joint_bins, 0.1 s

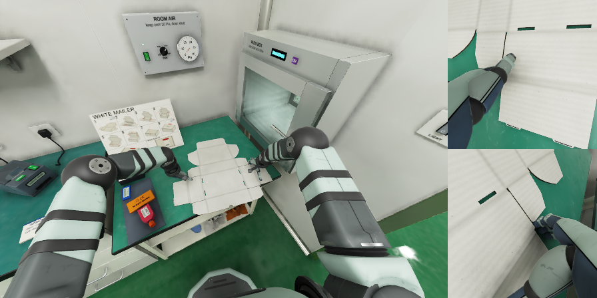R joints 105 9 0 75 -2 -4 -17, 592 -269 801, -19 -8 -98, 97 11 -20, 81, tips 12 -31 89, 17 110 89, 4 111 90, -11 111 88. L joints 100 9 39 67 40 -22 -51, 545 138 827, -44 25 -86, -76 41 50, 24, tips 46 -87 62, 23 -119 83, 3 -129 85, -14 -121 82. Torso joints 759. Base. Camera 136 -14 1493, 69 -12 -72, -17 -99 0

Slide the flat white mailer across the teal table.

130 130 126 135 121 131 120 255 128 128 128 128 128 128 128 128 128 128 128 128 132 138 130 148 129 140 131 75 128 128 128 128 128 128 128 128 128 128 128 128 129 128 128 128
